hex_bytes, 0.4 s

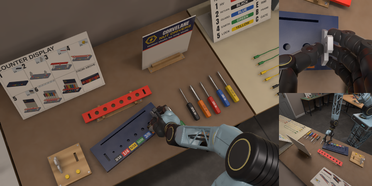R 99 1404 475, -24 81 53, 78 -16 60, 2, tips 0 -14 175, 30 12 178, 0 12 178, -30 11 178. Base. Camera 2275, 1 92 39, 100 -1 0

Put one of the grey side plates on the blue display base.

7EE8018228067F7813FFF8007F28008008057FA8008017F48008087FE800800800
